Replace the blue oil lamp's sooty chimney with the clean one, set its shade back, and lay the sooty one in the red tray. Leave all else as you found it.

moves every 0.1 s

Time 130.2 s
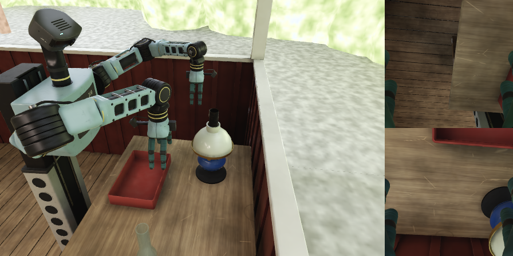C533 R474630417500600500507500600112t519434631i519566631m481566631r481434631e423570359 L504632526500600500493500400112t519566631i519434631m481434631r481566631e440588566

R499500500 L499499500
B496502495
B487507481
L497499500 B475513464
R494497501 B464519449
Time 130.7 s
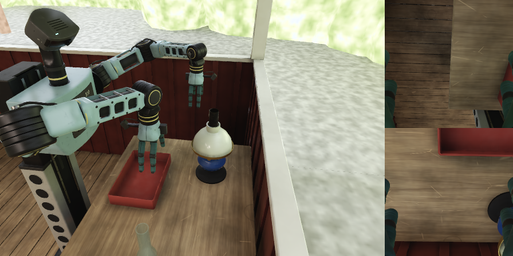C533 R464631413499600500515500599112t519434631i519566631m481566631r481434631e412569360 L502632520499600500486500401112t519566631i519434631m481434631r481566631e440588566

B457524440
B456525437
B459523441
B465519450
B475514464
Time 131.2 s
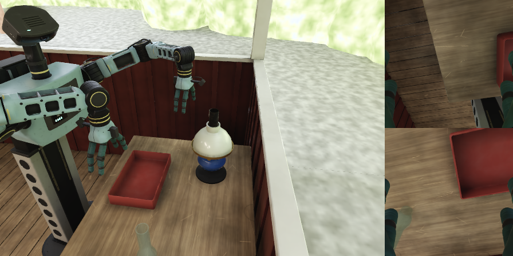C533 R430630410500600500535500594112t519434631i519566631m481566631r481434631e369570368 L490632506500600500465500406112t519566631i519434631m481434631r481566631e441588563

B487507482
hold
hold
hold
hold
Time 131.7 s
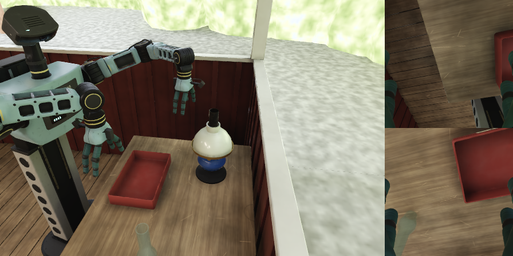C533 R429630409499600500537500593112t519434631i519566631m481566631r481434631e363570370 L491632504500600500463500407112t519566631i519434631m481434631r481566631e441588562

hold
hold
hold
hold
R503501499501496499500t500508500i500492500m500492500r500508500 L500500499499500499500t500492500i500508500m500508500r500492500
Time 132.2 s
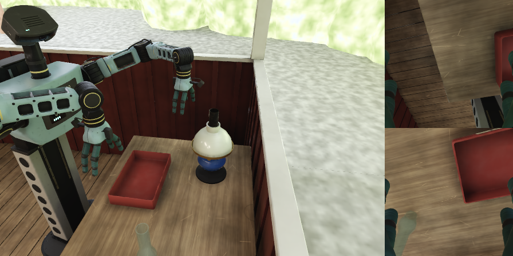C533 R428630410500600500537500593112t519434631i519566631m481566631r481434631e362570370 L490632505500600500463500407112t519566631i519434631m481434631r481566631e441588563

R506501500502491497500t500512500i500488500m500488500r500512500 L499500498498501498500t500488500i500512500m500512500r500488500
R513503500503483494500t500511500 L500501496496502497500t500488500i500512500m500512500r500488500
R520504500504475491500t500511499i500489499m500489499r500511499 L501502494495503496500t500489500i500511500m500511500r500489500
R527506499504467487500t500511500i500489500m500489500r500511500 L503504491492504495500t500498500i500503500m500503500r500497500
R532507499504462485500t500511500i500489500m500489500r500511500 L504504489490504493500t500488501i500518501m500518501r500482501
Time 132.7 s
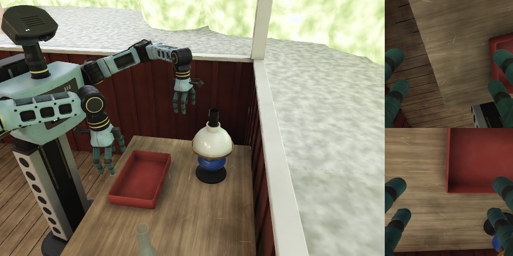C533 R436632410510599507504493600080t519453631i519549631m481549631r481451631e364573368 L491633502505600493460495409087t519551631i519448631m481448631r481552631e440589564

R533507499503459482500t500511500i500488500m500488500r500512500 L505505487488505491500t500496500i500504500m500504500r500496500
R533507500502458481500t500503500i500495500m500495500r500505500 L505505486487506490500i500503499m500503499r500497499
R532507501500458479500t500513499i500480498m500480498r500520498 L506506486486507489500t500494499i500510499m500510499r500490499
R532506502498458478500t500502500i500497500m500497500r500503500e504518494 L506505486486507489500t500501499i500498499m500498499r500502499
R531505503497459476500t500514498i500481497m500481497r500519497e504516495 L506505486486507488500
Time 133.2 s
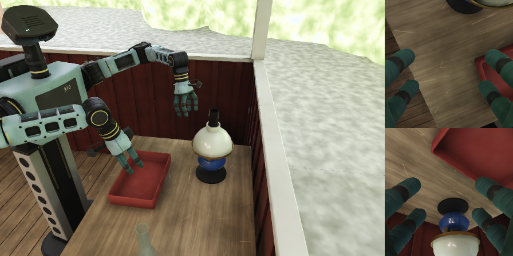C533 R450635410527595519449497586052t519465631i519533631m481533631r481467631e366581366 L494635496517595475451486414068t519543631i519459631m481459631r481541631e438593570

R530504504495460475500t500497500i500505500m500505500r500495500 L506504486486506488500t500504500
R528504505494461474500 L506503487486506487500
R527503506492462473500 L506503488486506487500r500501500
R526503506490463472500 L506502488486506487500
R526502507489464471500 L506501489486506487500
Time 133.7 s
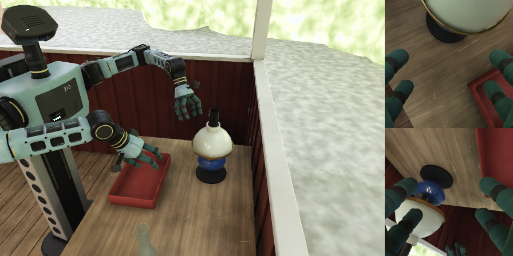C533 R464636413546582533414533538059t519462631i519537631m481537631r481463631e368588364 L498637490531583453439480423078t519547631i519453631m481453631r481547631e434598576

R524501508488465470500 L505500489487506486500
R523501508486467469500 L505500490487506486500
R522500509485469468500 L505500491487505486500
R521500510484470467500 L505498491487505486500
R520499511483471466500 L505498492487504485500
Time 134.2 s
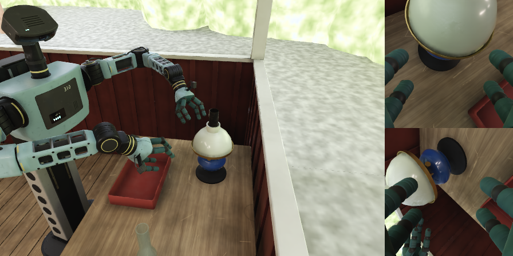C533 R475636418561566544432572487060t519462631i519538631m481538631r481462631e370597363 L501637485542565436429480432078t519547631i519453631m481453631r481547631e431602580

R519499512482473465500 L505497492488504485500
R518498513480475465500e504518501 L505496493488504485500
R517497514479477464500e506519502 L504496493488504485500
R515496515478479464500e507520503 L504495494488503484500e498506503
R514496516478481463500e507523504 L504494494488503484500e499504502
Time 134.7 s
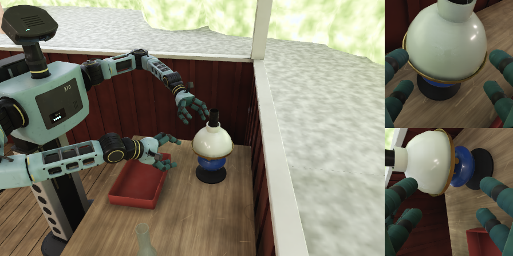C533 R483635424573545551486583447060t519462631i519538631m481538631r481462631e373605364 L504635482551542425422485439078t519547631i519453631m481453631r481547631e428605583

R513496516477483463500e507524505 L504494494488503484500
R512495516477485463500e507526507 L504493495488503485500
R510495515480488467500e506524507 L503494496490502487500
R507496513483491473500e506522506 L502494496492501489500e501504499
R505496512485493477500 L501495495493501491500
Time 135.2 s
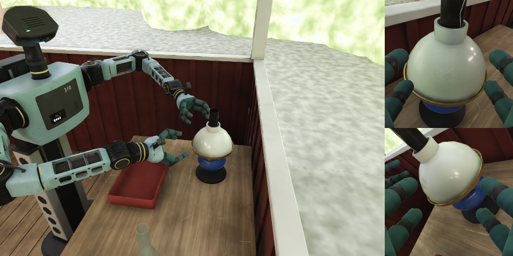C533 R488633430579525556534559426060t519462631i519538631m481538631r481462631e375614366 L506632480554520418418492444078t519547631i519453631m481453631r481547631e428607583

R505495512485494476500 L501494496494501491500
R506494515482495471500 L502494496493501490500
R506493518479495468500 L502493497493501490500
R505493518479496468500 L501494498493501491500e487583492
R504494516482497472500 L501495500495500493500
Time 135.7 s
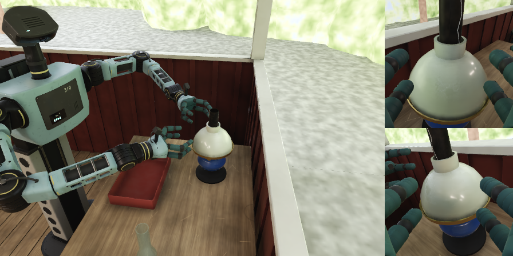C533 R491630437581507558556517419060t519462631i519538631m481538631r481462631e377627370 L507629478555506417416498445078t519547631i519453631m481453631r481547631e429608582

R502495511487499480500 L501496501495500494500e495536500
R500497506492500487500e501522514 Le481592491
R499497503496500493500e500512510 Le481584491
Re499507509 Le483566490
Re498502507 L499498500500499499500e485560489
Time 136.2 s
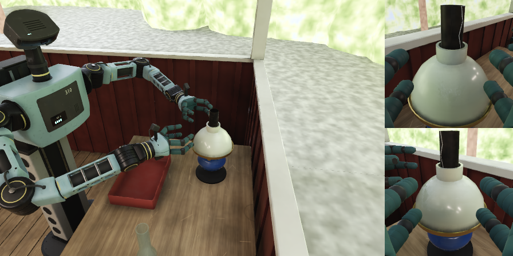C533 R492629439581500558558500419060t519462631i519538631m481538631r481462631e378636374 L508628479555501416416500445078t519547631i519453631m481453631r481547631e428617582

Re498500506 Le486558489
Re498499506 Le486558489
Re499499506 Le486558489
Re499499506 Le486558489
Re499499505 Le486558489
Re499498505 Le486558489
Re499498505 Le486558489
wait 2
L500499495
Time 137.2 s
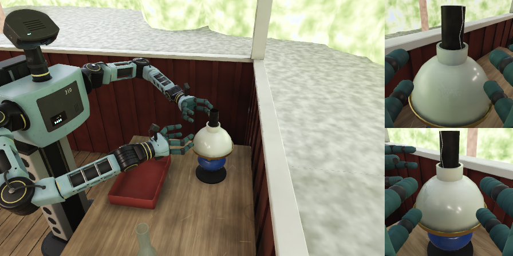C533 R492629439581500558558500419060t519462631i519538631m481538631r481462631e378636374 L508628479555500417417500445078t519547631i519453631m481453631r481547631e428618582

L503498490
L507496481
L511495473
L515496468
L517497467
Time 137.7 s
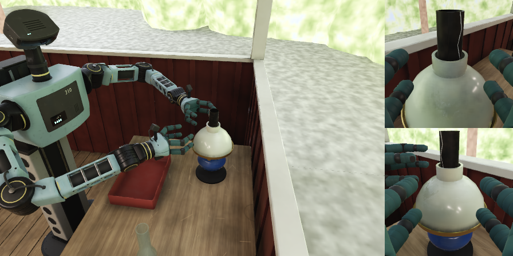C533 R492629439581500558558500419060t519462631i519538631m481538631r481462631e378636374 L512627471555501416416500445078t519547631i519453631m481453631r481547631e433622576

L517497470
L515498473
L512498479
L509499485
hold
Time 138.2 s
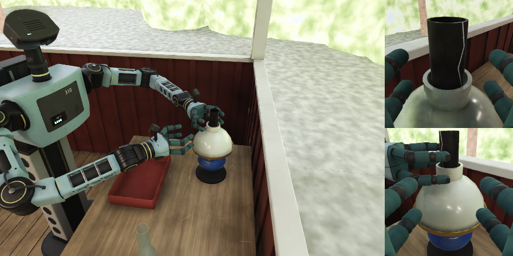C533 R492629439581500558558500419060t519462631i519538631m481538631r481462631e378636374 L519627460555500417417500445078t519547631i519453631m481453631r481547631e440625565

L501499497
hold
hold
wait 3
Lm500516500r500484500
hold
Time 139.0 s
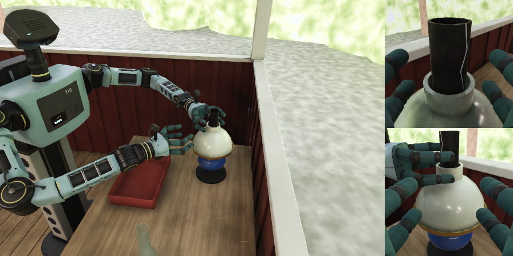C533 R492629439581500558558500419060t519462631i519538631m481538631r481462631e378636374 L519627459555500417417500445078t519547631i519453631m481459631r481541631e440624565

Lm500515500r500485500
Lm500512500r500488500
Lm500511500r500489500
Lm500512500r500488499
Lm500511499
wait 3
Rt500504500i500496500m500496500r500504500 L498497499
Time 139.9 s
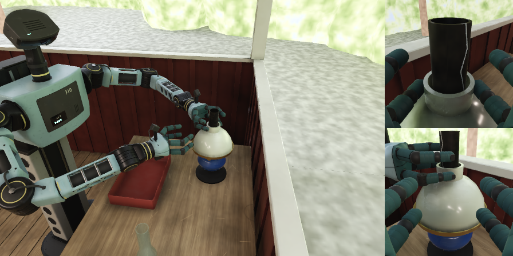C533 R492629439581500558558500419060t519462631i519538631m481538631r481462631e378636374 L519627459555500417417500445078t519547631i519453631m481468632r481532632e440624565

Rt500507499i500489499m500489499r500511499 L498493499
Rt500503500i500496500m500496500r500504500 L498486499
Rt500509499i500487498m500487498r500513498 L497477499
Rt500499501i500502501m500502501r500498501 L497467500
L497458500
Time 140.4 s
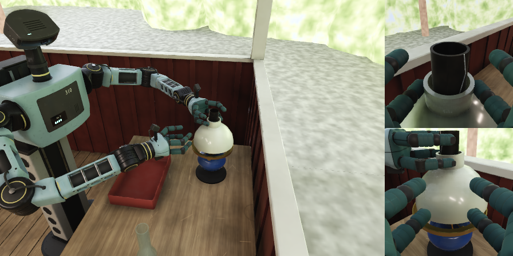C533 R492629439581500558558500419043t519469631i519529630m481529630r481471630e378636374 L520619459555501417417500445078t519547631i519453631m481468632r481532632e440623565

Ri500506501m500506501r500494501 L497450499e505479498
Rt500498500 L497446499e505476498
L497444499e506477495
L497443500
L497443500
